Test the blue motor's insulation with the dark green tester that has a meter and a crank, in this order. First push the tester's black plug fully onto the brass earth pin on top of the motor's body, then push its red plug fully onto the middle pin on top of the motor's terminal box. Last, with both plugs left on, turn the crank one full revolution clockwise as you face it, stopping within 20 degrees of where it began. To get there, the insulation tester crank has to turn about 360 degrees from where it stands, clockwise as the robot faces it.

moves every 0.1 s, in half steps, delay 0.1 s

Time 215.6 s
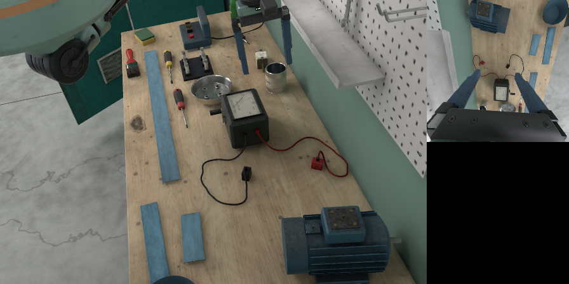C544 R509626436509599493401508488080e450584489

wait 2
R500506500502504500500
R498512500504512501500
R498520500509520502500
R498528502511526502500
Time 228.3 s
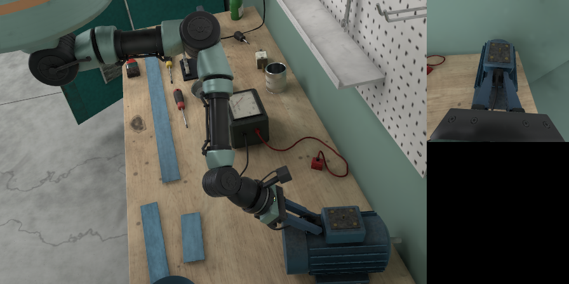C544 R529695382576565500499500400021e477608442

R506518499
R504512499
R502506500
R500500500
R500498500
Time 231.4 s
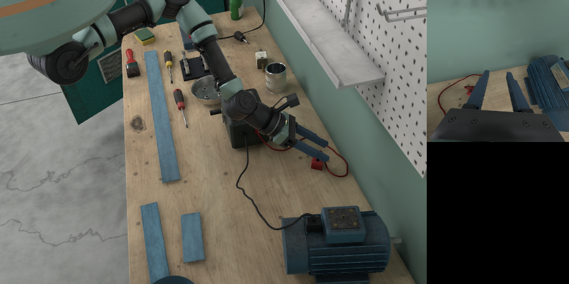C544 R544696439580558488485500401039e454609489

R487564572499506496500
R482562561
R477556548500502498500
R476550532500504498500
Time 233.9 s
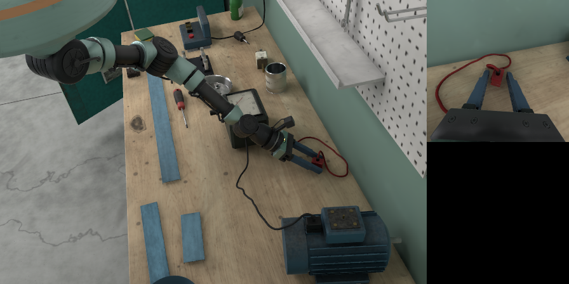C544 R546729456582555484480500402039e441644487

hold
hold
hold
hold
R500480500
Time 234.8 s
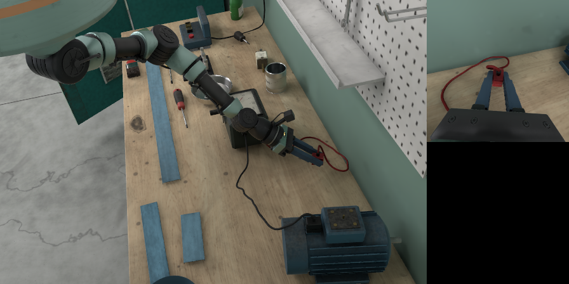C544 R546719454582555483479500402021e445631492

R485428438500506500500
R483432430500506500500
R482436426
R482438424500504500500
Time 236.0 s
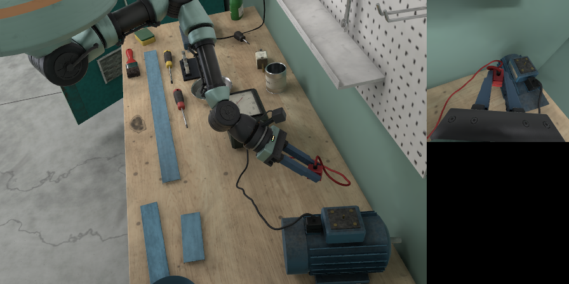C544 R533680403579555474468500405021e465600476

R489482439
R491492449500504500500
R493498458
R496502472
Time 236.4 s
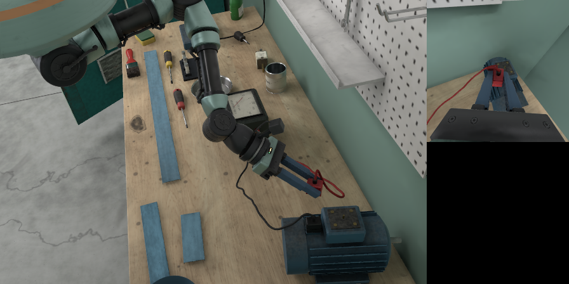C544 R531677391578555471465500406021e469599469

R499504484
R498504492
R499502496
hold
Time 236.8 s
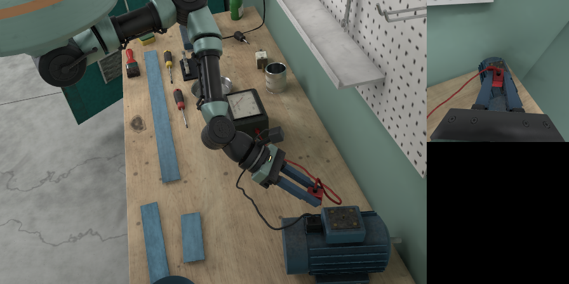C544 R530678387578555471465500406021e470601467

hold
R500500500
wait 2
Re496516511
Re491542524
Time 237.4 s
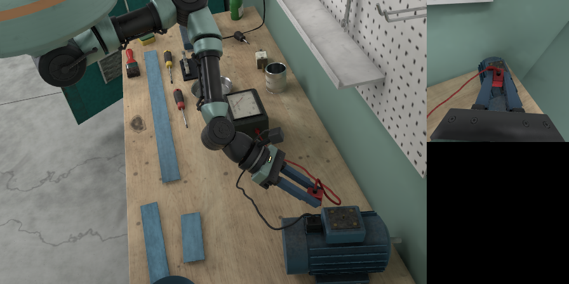C544 R530678387578555471465500406021e470602468

Re484558532
R500500500e480568531
R500500498500502498500e477570527
Re476566521
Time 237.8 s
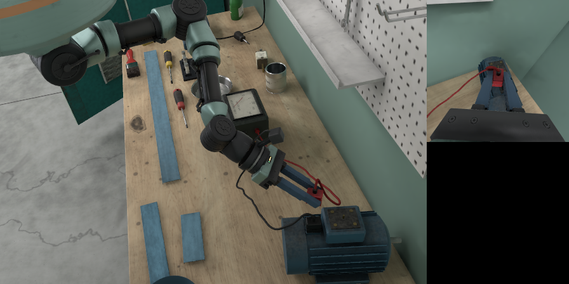C544 R530678387578555471465500406021e466616474

Re473572516
Re471572510
Re475560505
hold
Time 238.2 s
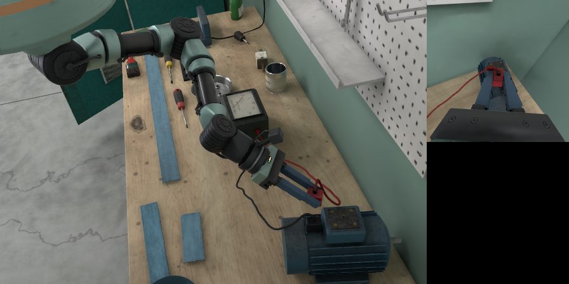C544 R530678387578555471465500406021e460630477

hold
hold
R515502493
R530502488
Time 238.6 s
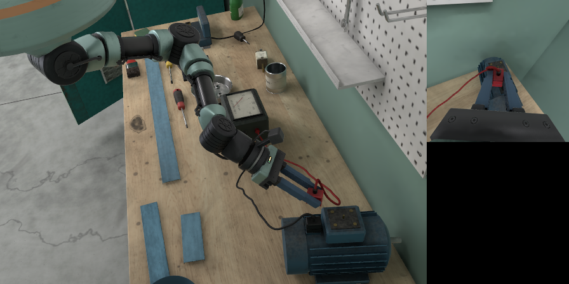C544 R532678387578555471465500406021e460631476

R542504485500500502500
R545508482
R541510483
R534512487
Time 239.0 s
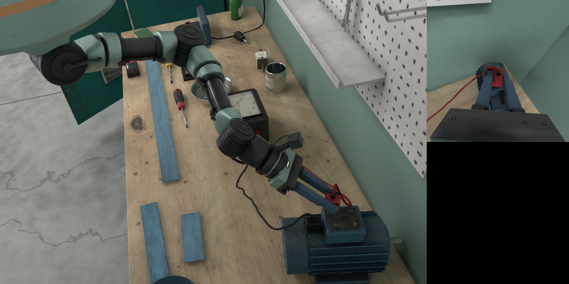C544 R541680383578556471465500406021e464630470

R525514491
R517516492
R509514496
R502512498
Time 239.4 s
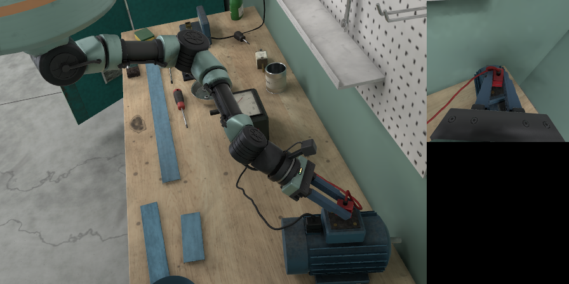C544 R545683381578556471465500406021e466631467

R500512500
R500512500
R500512498
R502512500
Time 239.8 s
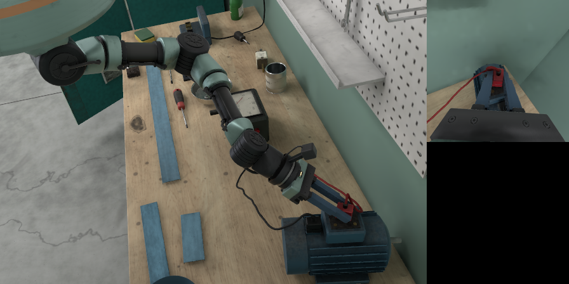C544 R545685381578555471465500406021e465633467

R502512500
hold
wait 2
R502514500
R502518498
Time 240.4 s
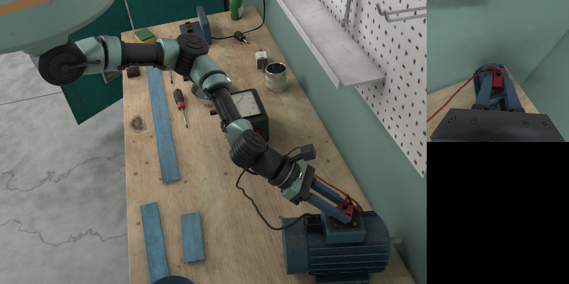C544 R545686381578555470465500406021e465633467

R502522498
R504526497
R504530497
R505532497
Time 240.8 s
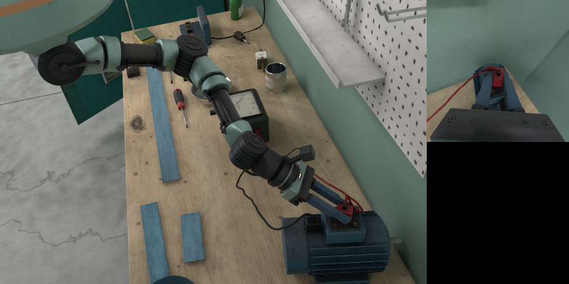C544 R545686381579554470465500406021e465634466

R505532497
hold
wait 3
R504518497
R504512497
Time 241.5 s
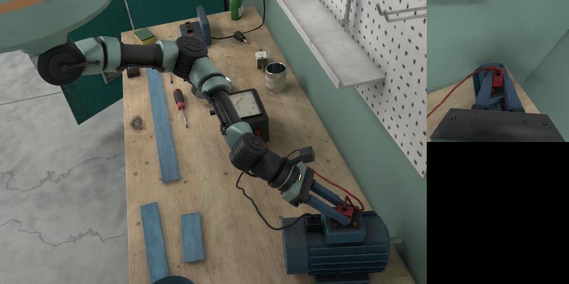C544 R545687381579554470465500406021e465634466

R502506498
R500502500
R500498500
R500496500
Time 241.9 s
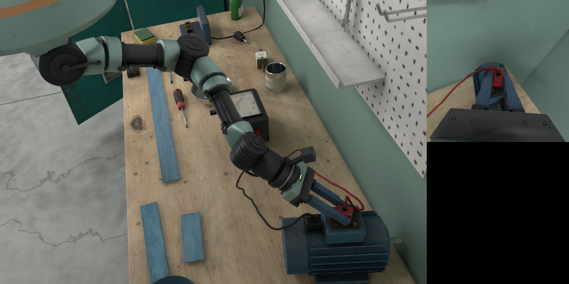C544 R545687381578555471465500406021e465634467

hold
hold
R500496500500500500511
hold
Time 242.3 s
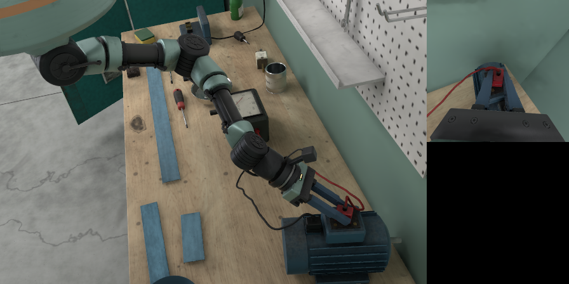C544 R545687381578556471465500406027e465633467

hold
hold
R491494504
R473482510
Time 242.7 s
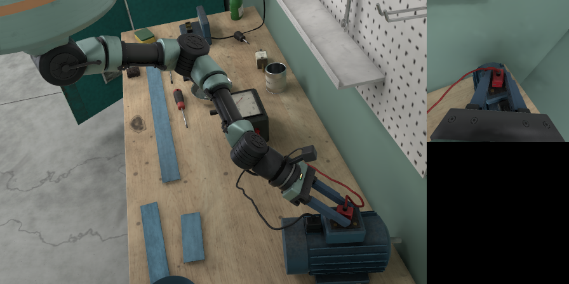C544 R544686382578556471465500406032e465633467

R466470523500498502500e484494532
R472464543503496505500e486476540
R479472566505494513500
R482486592506490519500
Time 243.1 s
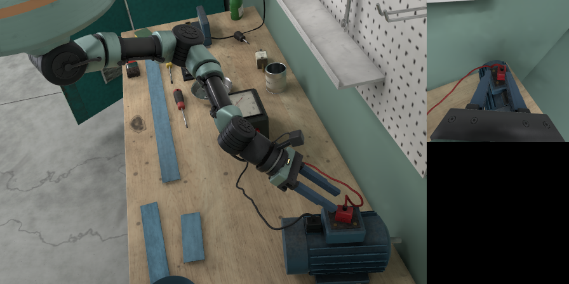C544 R538679391576560474467500405032e462627476

R475496605507488523500
R463504606507488523500
R454508604506488521500
R450512600504488520500
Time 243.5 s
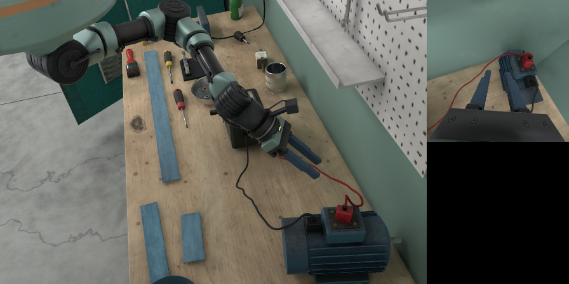C544 R530679414567573484476500403032e453617490

R447512597504488518500
R442512596503488516500
R440514594503488514500
R439516590502488510500
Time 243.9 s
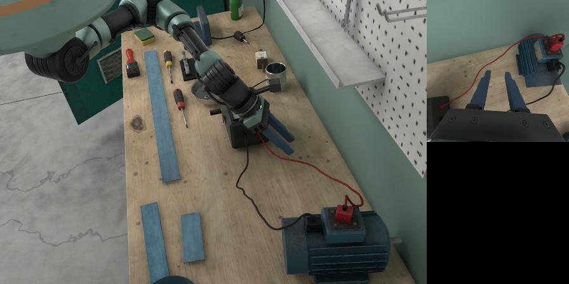C544 R518682436559580491485500401032e438612501

R437516589501488506496
R437516589501488504500
R436516587500488500500
R434516585499488496500e388504519
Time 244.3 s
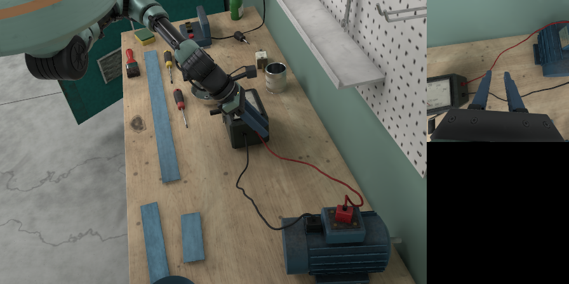C544 R504686456557582497494500400028e417609509

R434518583501488494500
R433518581500488492500
R431518580501488487500
R429520578501486485500
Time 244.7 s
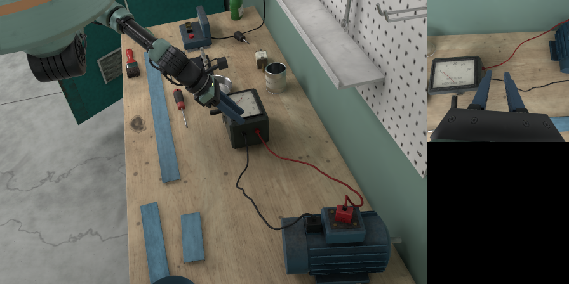C544 R489689474563577502504500400028e390610509

R428520574501488484500
R429520570502488481500e370524446
R433522561503488483500e389532437
R441520549503490485500e410526439
